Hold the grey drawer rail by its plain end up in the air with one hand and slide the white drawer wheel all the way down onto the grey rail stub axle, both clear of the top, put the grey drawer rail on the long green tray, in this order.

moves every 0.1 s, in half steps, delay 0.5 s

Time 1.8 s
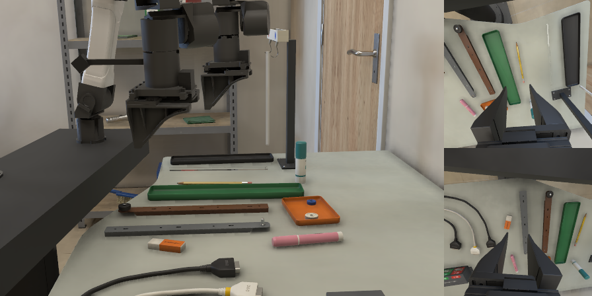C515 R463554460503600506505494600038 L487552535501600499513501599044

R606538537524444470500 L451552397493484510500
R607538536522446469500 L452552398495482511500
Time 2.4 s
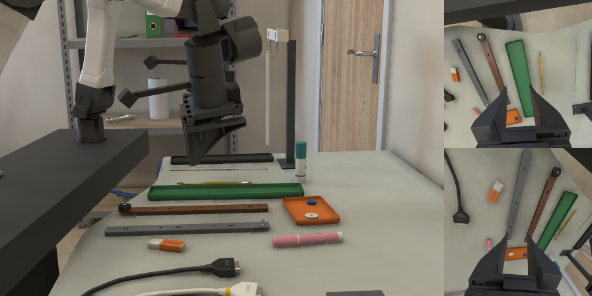C515 R484563466511596524472480594038 L476561517494600496510505599044

R607532531515450461500 L448548398501482512500
R604532534513450460500 L447546400503482513500
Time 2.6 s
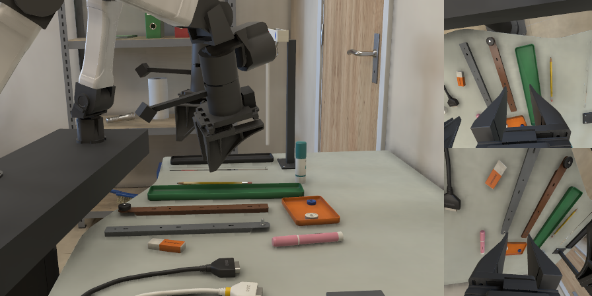C515 R491566468515594530460478589038 L472564510491599495508505600044

R601532535512450457500 L447546404504482513500
R598530533510452458500 L446548406504482513500
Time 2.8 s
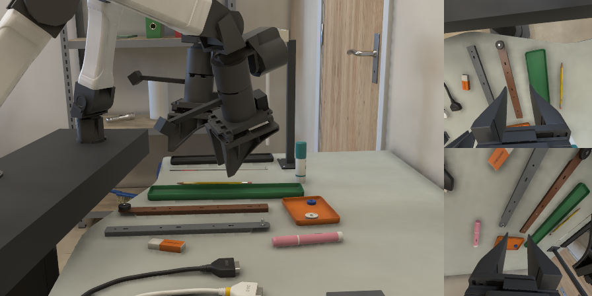C515 R499569470518592535449478583038 L468568503488599495506505600044

R594530531510454458500 L447548409507484513500
R596532528508456457500 L448548412506484510500
